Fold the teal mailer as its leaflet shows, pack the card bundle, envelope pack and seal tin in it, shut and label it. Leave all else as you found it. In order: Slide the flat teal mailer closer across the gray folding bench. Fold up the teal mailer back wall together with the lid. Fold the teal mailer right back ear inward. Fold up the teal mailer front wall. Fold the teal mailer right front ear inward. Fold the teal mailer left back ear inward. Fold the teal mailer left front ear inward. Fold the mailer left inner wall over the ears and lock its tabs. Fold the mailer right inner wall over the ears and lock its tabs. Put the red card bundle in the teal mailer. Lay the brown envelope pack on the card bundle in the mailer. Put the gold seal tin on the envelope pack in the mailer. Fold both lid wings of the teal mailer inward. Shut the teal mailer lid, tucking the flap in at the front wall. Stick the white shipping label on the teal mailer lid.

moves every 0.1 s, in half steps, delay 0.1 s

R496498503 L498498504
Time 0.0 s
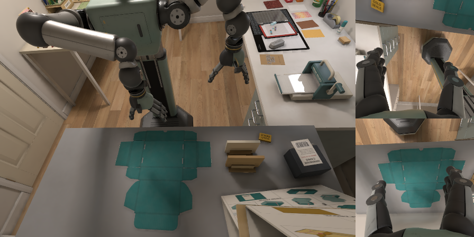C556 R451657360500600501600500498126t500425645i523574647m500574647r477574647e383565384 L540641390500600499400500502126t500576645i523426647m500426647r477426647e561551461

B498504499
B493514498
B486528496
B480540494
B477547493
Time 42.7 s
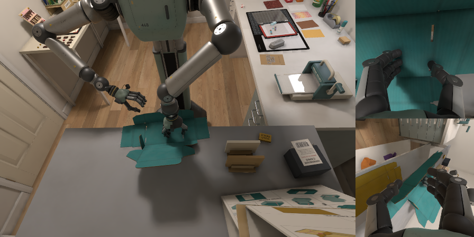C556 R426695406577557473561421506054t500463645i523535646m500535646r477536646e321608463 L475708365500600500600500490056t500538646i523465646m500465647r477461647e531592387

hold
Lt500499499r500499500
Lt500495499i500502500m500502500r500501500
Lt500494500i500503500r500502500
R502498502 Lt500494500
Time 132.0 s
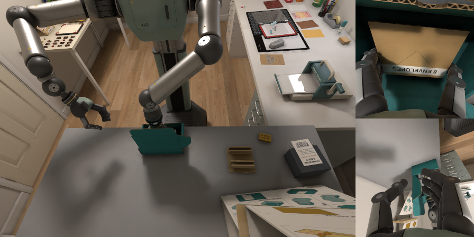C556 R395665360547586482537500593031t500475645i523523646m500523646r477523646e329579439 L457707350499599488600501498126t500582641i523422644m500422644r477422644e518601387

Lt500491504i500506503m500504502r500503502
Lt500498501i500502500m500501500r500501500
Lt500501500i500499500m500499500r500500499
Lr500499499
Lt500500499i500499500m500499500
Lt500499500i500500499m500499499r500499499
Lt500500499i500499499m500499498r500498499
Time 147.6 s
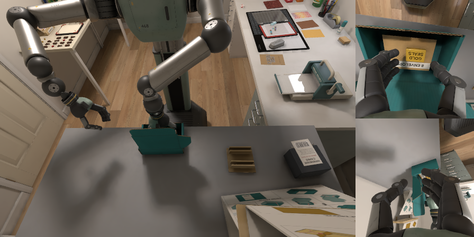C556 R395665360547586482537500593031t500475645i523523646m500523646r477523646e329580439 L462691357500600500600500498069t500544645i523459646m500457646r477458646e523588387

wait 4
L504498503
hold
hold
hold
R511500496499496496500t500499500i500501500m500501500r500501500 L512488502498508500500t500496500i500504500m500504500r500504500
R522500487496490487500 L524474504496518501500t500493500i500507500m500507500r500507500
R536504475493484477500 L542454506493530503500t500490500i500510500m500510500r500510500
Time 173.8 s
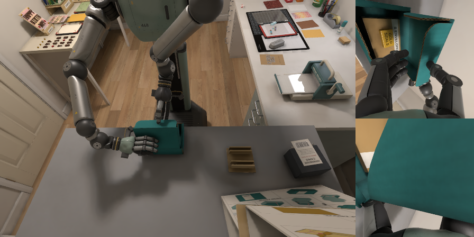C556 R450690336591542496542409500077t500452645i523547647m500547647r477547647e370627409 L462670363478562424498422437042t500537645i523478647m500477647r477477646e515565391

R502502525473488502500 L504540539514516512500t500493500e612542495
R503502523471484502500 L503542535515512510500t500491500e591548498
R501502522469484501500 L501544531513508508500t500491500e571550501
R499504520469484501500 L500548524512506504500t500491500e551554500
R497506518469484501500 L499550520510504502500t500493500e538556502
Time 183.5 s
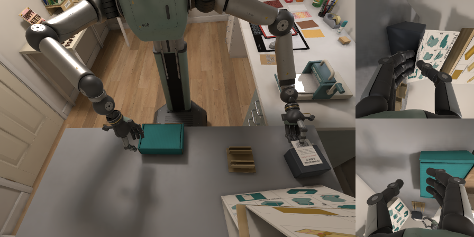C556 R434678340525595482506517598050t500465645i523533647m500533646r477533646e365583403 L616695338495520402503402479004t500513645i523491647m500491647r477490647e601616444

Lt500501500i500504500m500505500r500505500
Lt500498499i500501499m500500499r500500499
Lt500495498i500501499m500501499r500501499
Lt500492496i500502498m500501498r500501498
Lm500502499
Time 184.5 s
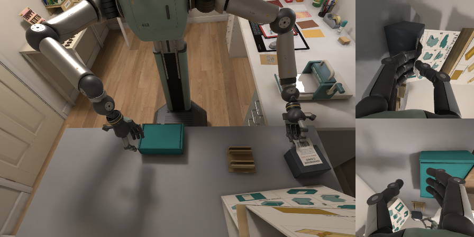C556 R434678340525595482506517598050t500465645i523533647m500533646r477533646e365583403 L617693338495523403503403477000t500508643i523495646m500494646r477496645e602614445

L498450488522502503500t500496499i500507497
L497442481524502504500t500497499i500510496m500503499
L496436475524502502500t500496498i500513495m500504498
L496432475524502502500
L497426483524502502500
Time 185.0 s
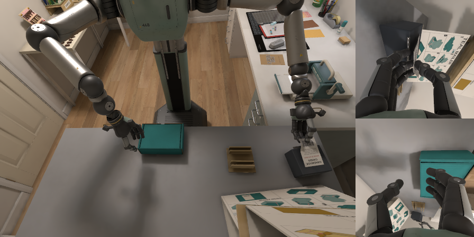C556 R434678340525595482506517598050t500465645i523533647m500533646r477533646e365583403 L618683334494545411506411455000t500507643i523480651m500493646r477496645e607600455

L497426493524502502500m500504499
L499452504526500502500
L499472504522500503500i500502500
L499484504514500502500
L497492504m500505498
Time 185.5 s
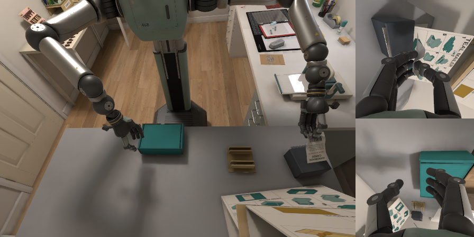C556 R433678340525595482506517598050t500465645i523533647m500533646r477533646e365583403 L617670333492562422508422437000t500507643i523497645m500493647r477496645e609595459

hold
hold
hold
Lr500501500
hold
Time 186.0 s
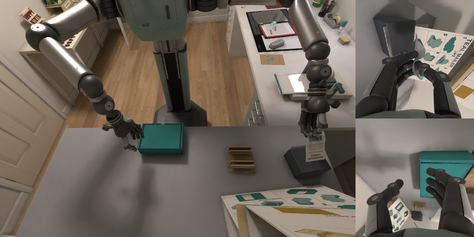C556 R433678340525595482506517598050t500465645i523533647m500533646r477533646e365583403 L617669333492563423508423437000t500507643i523498645m500493646r477496645e609594459

L500498502
L499498504
hold
Lt500496499
hold
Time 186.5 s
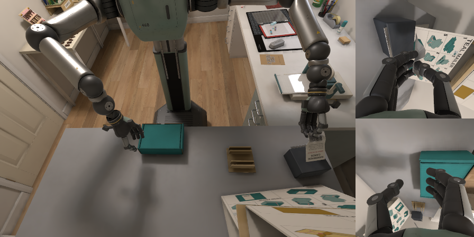C556 R434678340525595482506517598050t500465645i523533647m500533646r477533646e365583403 L617670333492563423508423437000t500507643i523498645m500493646r477497645e609595460

L495498503
L478496509500502500500i500501500m500506498
L457496518500504500500
L428496531500506500500t500496498
L399496541500508500500r500501500
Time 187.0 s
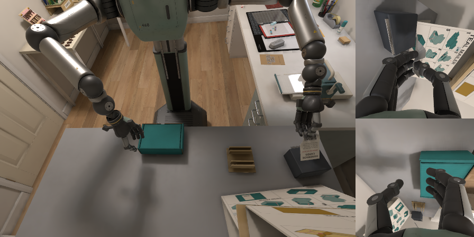C556 R434678340525595482506517598050t500465645i523533647m500533646r477533646e365583403 L611670335491563423507423436000t500507643i523498645m500493647r477497645e609594462

L382494547500508500500
L373494549500510500500
L373496549500510500500
L375498548500510500500
L373498549500510500500
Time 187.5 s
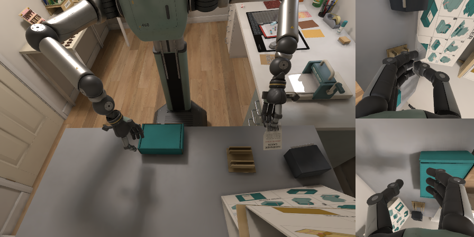C556 R433678340525595482506517598050t500465645i523533647m500533646r477533646e365583403 L578669348485563424502423436000t500507643i523498645m500493647r477498645e610594470

L371496549500510500500
L375496548500510500500
L374498545500510500500
L375500537500508500500
L374500529
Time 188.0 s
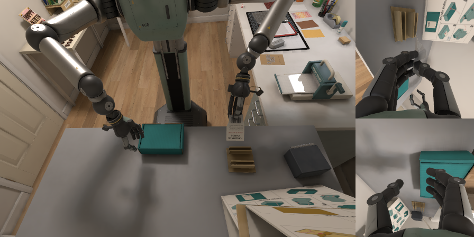C556 R433678340525595482506517598050t500465645i523533647m500533646r477533646e366583403 L543669360478563426496423436000t500507643i523498645m500493647r477498645e610594467

L376502519500502500500e479518398
R498498502 L377502513e466516379
L377500511e449516369
L377502513m500507497e434518362
L377504513e415518357
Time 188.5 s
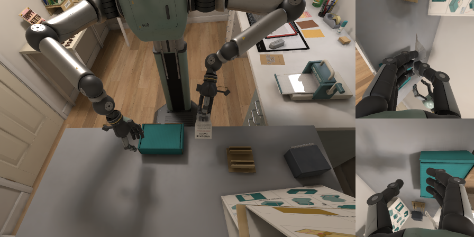C556 R433678340525595482506517598050t500465645i523533647m500533646r477533646e366583403 L509670364477563426495423436000t500507643i523498645m500493647r477498645e602599439

L379506512496500499500e394520360
L385508511490500500500e390530384
L389512511486500502500e387528404
L405516512485500504500e382486411
L424516510484500502500
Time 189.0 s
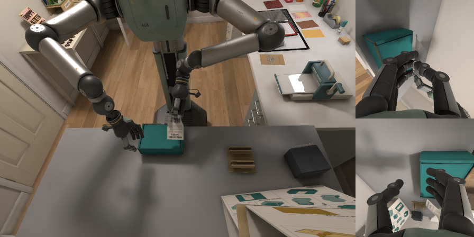C556 R433678340525595482506517598050t500465645i523533647m500533646r477533646e365583403 L475673367476556420496417444000t500507643i523498645m500493647r477498645e568603400

L434514508482500501500
L426520509480500501500
L422526508478500501500
L436534510482500501500
L458532508488500500500
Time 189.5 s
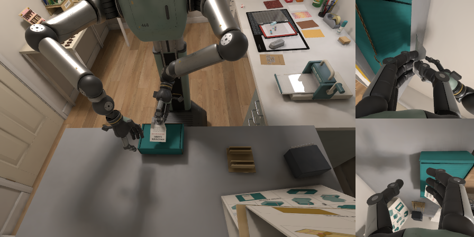C556 R433678340525595482506517598050t500465645i523533647m500533646r477533646e365583403 L457678368476540412497409460000t500507643i523498645m500493647r477498645e538600388

L481524503
L495518503
hold
L502502502
hold
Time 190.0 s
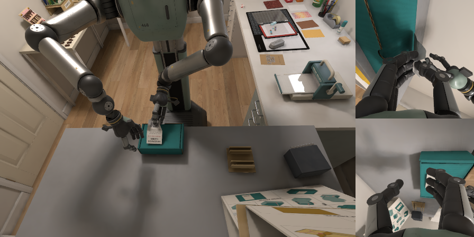C556 R433678340525595482506517598050t500465645i523533647m500533646r477533646e365583403 L453683368476537410497407463000t500507643i523498645m500493647r477498645e526603387

hold
hold
hold
L504498503
hold
L504498503
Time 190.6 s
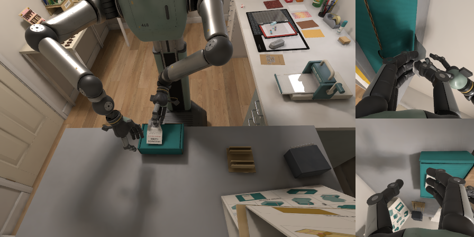C556 R433678340525595482506517598050t500465645i523533647m500533646r477533646e365583403 L453683368476537410497407463000t500507643i523498645m500493647r477498645e526603387

hold
hold
R504498503500500502500
R518502501501502506500 L502500498
R535506499500502512500 L505502495502500500500
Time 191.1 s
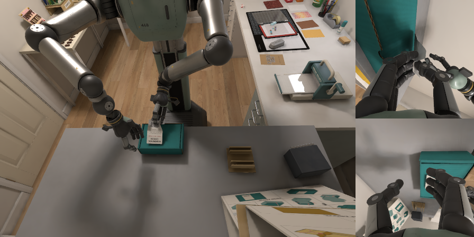C556 R434678340524595482506517598050t500465645i523533647m500533646r477533646e366583403 L453683368476537410497407463000t500507643i523498645m500493647r477498645e526602387

R547508497499504518500 L509504493504500501500
R551510498501504520500 L509506493508498501500
R536506500502504514500 L507508497508498499500
R520502501501502508500 L504508499506498499500
L498502502504500501500
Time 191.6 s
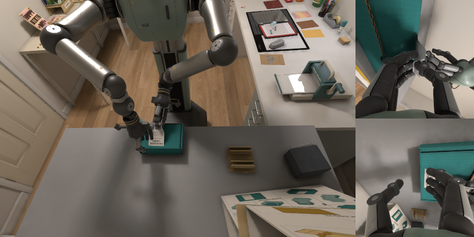C556 R444681339510598482507517598050t500465645i523533647m500533646r477533646e383582397 L455686366477542412497410458000t500507643i523498645m500493647r477498645e530603388

hold
L498498502
hold
hold
hold
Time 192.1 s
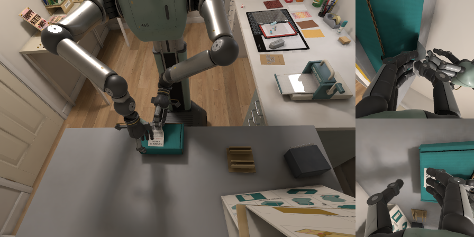C556 R444681339509598482506517598050t500465645i523533647m500533646r477533646e384582396 L455686366477543413497410456000t500507643i523498645m500493647r477498645e531604388

R502498502
hold
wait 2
R514504504499502504500 L499500504
R528512504500502510500
R536522504500502514500 L499500504
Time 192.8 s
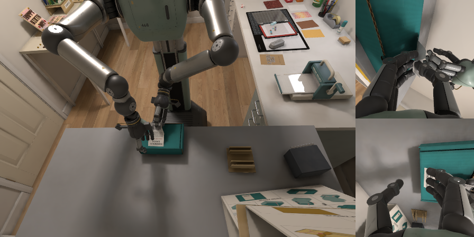C556 R445681339508598482507517598050t500465645i523533647m500533646r477533646e386582396 L455686366477543413497410456000t500507643i523498645m500493647r477498645e531604388

R536530504500502514500 L501500504
R526534504501502508500
R512532504
R501528504
R497524504
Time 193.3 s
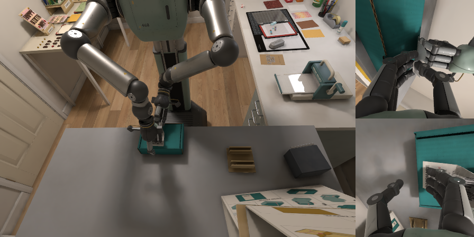C556 R453689339499599483507517598050t500465645i523533647m500533646r477533646e400587393 L455686367477543413497410456000t500507643i523498645m500493647r477498645e531604388

R498516502
R498516502i500501501m500501501 Lm500509496
R498516500r500501501 Lt500496499
Ri500502501
hold
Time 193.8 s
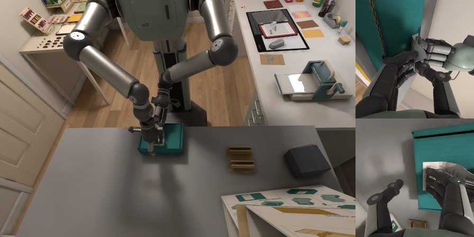C556 R453692340499599484507516598049t500465645i523532646m500532646r477532646e401589393 L455686367477543413497410456000t500507643i523498645m500492647r477498645e531604388

Rm500502501 Li500501499r500501500
Ri500502501r500502501 Lt500497499i500501500m500507497
Ri500503502 Lt500499499m500502499r500501500
Rm500502502r500502502 Lt500501500i500499500m500499500r500499500
R498516502496500501500
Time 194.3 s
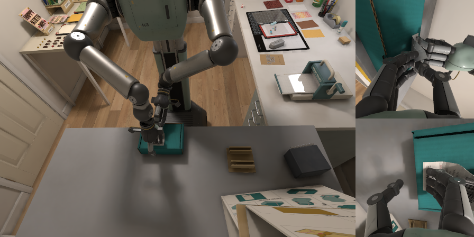C556 R453692340499599484507516598049t500465645i523532646m500532646r477532646e401589393 L455686367477543413497410456000t500507644i523499645m500492647r477498645e531604388

Rm500503502 Lt500501500i500498500m500499500r500498500
Lt500502500i500498500m500499500r500498500
Ri500504501 Lt500504500i500496500m500497499r500496500
Lt500508500i500490501m500493499r500491501
Lt500511500i500486501m500490498r500487501
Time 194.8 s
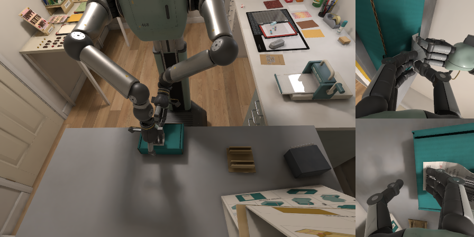C556 R453691340499599484507516598049t500465645i523532647m500532647r477532647e401589393 L455686367477543413497410456002t500509644i523497645m500489648r477496645e531604388

Rr500503501 Lt500510501i500487501m500490498r500488501
Ri500504501 Li500491501m500492498r500491501
Rm500504501
R498518502 Lm500499499
Ri500504501 Lm500501499
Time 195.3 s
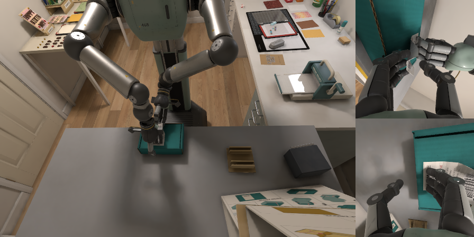C556 R453691339499599484507516598050t500465645i523532647m500533647r477533647e401589393 L455686367477543413497410457026t500520645i523482646m500476646r477482646e531604388

Ri500504501 Lm500503500
Lm500504500
Lm500505500
Lm500504500
Lm500504500
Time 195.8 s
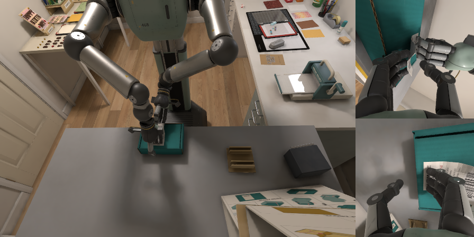C556 R453691339499599484507516598050t500465645i523533647m500533647r477533647e401589393 L455686367477543413497410457024t500520645i523481646m500478646r477481646e531604388

hold
Lm500503500
Rr500502500
hold
Rm500503500 L500498502
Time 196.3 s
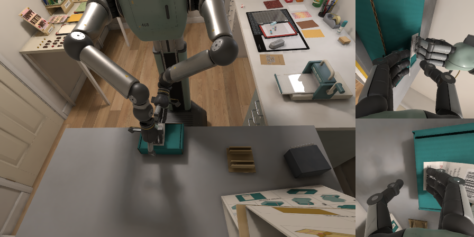C556 R453691339499599484507516598050t500465645i523533647m500533647r477533647e401589393 L455686367477543413497410456020t500520645i523481646m500482646r477481646e531604388

Ri500504501 L499498506
L499500508m500499500
Rr500502501 L500500510m500500499
Rm500503501 L500498510m500501499
Ri500504501 L498498510m500502499
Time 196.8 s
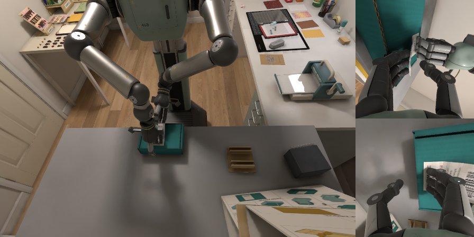C556 R453691339499599484507516598050t500465645i523533646m500533646r477533646e401589393 L455686368477543413497410457023t500520645i523481646m500480648r477481646e531605388

hold
Lm500499500
hold
Rm500503502
hold
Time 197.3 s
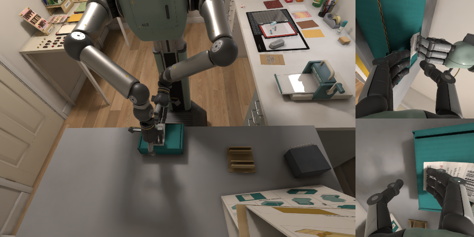C556 R453691339499599484507516598050t500465645i523533646m500533646r477533646e401589393 L455686369477543413497410456021t500520645i523481646m500481646r477481646e531605388

Ri500505502r500501502
hold
L498500498
hold
L500500500
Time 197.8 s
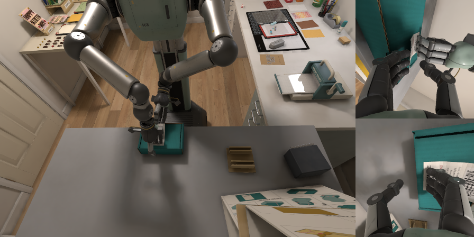C556 R453691339499599484507516598050t500465645i523533647m500533647r477533647e401589393 L455686369477543413497410456022t500520645i523481646m500481646r477481646e531605388

hold
Ri500505501
L500500502
L499500504
Rr500502501 L500500510
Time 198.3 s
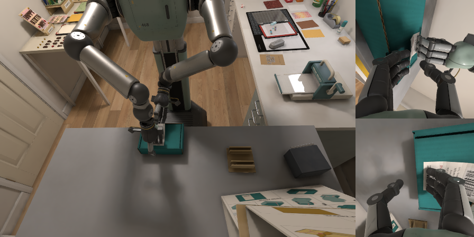C556 R453691339499599484506516598050t500465645i523533647m500533647r477533647e401589393 L455686369477543413497410456022t500520645i523481646m500481646r477481646e531605388

L502498516
Rm500504501 L503496521
L503494523
Rr500502500 L501494522
L501494518
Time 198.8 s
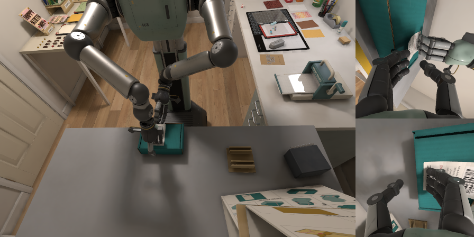C556 R453691339499599484507516598050t500465645i523533647m500533647r477533647e401589393 L455686373477543413497410456022t500520645i523481646m500481646r477481646e531607388

Rm500504500 L500496512
hold
Ri500505501
Ri500505501m500503501r500501501
hold
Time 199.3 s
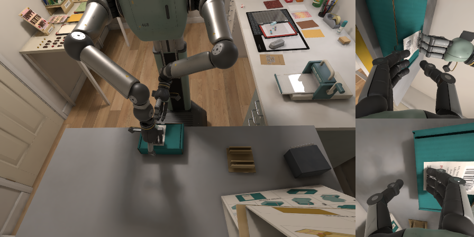C556 R453691339499599484507516598050t500465645i523533646m500533646r477533646e401589393 L455685376477543413497410456022t500520645i523481646m500481646r477481646e531609389

L508500501502500498500
L520500503507498497500
L542502504513494496500
L566504506521492495500
L576512506523492493500
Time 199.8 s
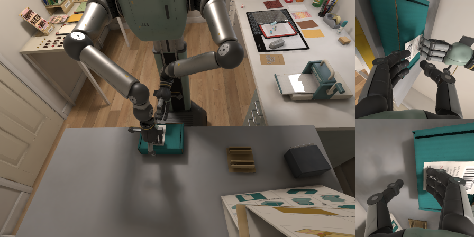C556 R453691339499599484507516598050t500465645i523533646m500533646r477533646e401589393 L460685377480548415496413451022t500520645i523481646m500481646r477481646e540612391

L575526501521492493500
R497516506 L557538495517494495500
R497514508 L532544487510496498500
R498512514 L511538483
R498508526 L500524486
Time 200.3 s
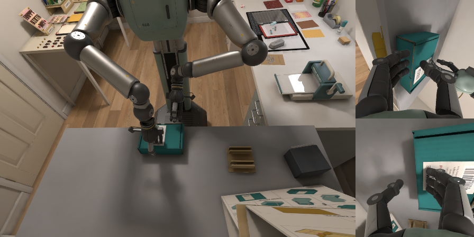C556 R453691340499599483506517598049t500465645i523532646m500532646r477532646e401589393 L477694376488564424496423436022t500520645i523481646m500481646r477481646e563619401

R500508538i500507501e490496500 L499510492
R501506547m500506501r500504501 L500502500e505504507
R503506549 Le512514512
R501506549i500506501m500505501r500504501
R501506549r500505501
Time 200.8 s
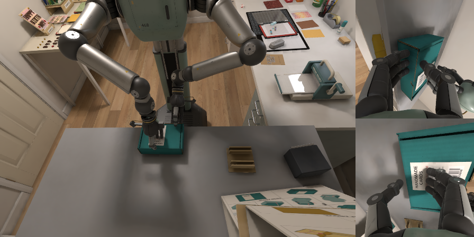C556 R453691348499598482507518598049t500465645i523533646m500532647r477531647e397587394 L478697374488564424496423436022t500520645i523481647m500481646r477481646e561617400

R501506549m500505501
R501502547 L499496504
R499496544 L503490509
R494480538500500498500i500502500r500503500 L512478514502500500500
R484458524501500496500i500498500m500499500r500499499e470470508 L523462520504502501500
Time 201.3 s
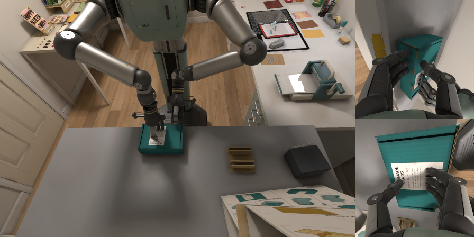C556 R454691359499598482506518598053t500465645i523537647m500536647r477535648e393587394 L478696374488564424496423436022t500520645i523481647m500481646r477481646e562616400

R482456513499498496500i500496499m500497499r500498499 L528460516506502501500
R483470507499498496500i500495499m500496499r500497499 L521472507504502503500
R483484503501500496500 L516484500502502502500
R482488499501500496500i500498500 L507484495502502502500
R480490499501500496500 L509488497504502501500
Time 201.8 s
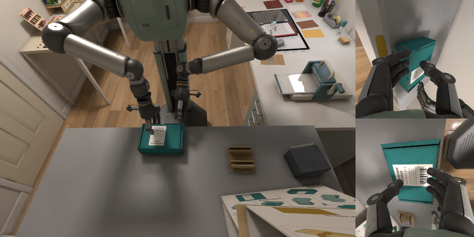C556 R450683363502598482506518598051t500465645i523534646m500534647r477534646e384581396 L484689377486567427496426433022t500520645i523481647m500481646r477481646e576621411

R484488502501498494500 L510486500502502500500
R483486503 L510484502502502502500
R484486502499500496500 L512482498502502502500e514564579
R484488500499500496500 L509482497502502500500e497588587
R482488501499498496500 L513484496502502500500e481588586
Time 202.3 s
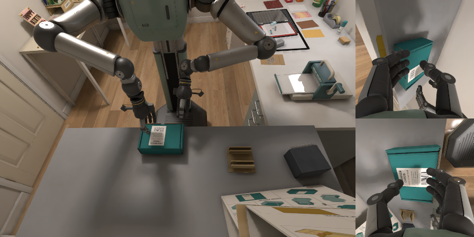C556 R445680362506598482507517598050t500465645i523533647m500534647r477533646e377580399 L486685377483569430496428430022t500520645i523481647m500481646r477481646e584635429

R480488501499498494500 L513480492502502500500e460592577
R478490501499500494500 L513478492e431600570
R476490500501500494500 L523486493504498501500e418590558
R474490500501498492500 L525492496506498501500e458534498
R474490500499498492500 L525490496506500501500e505470440
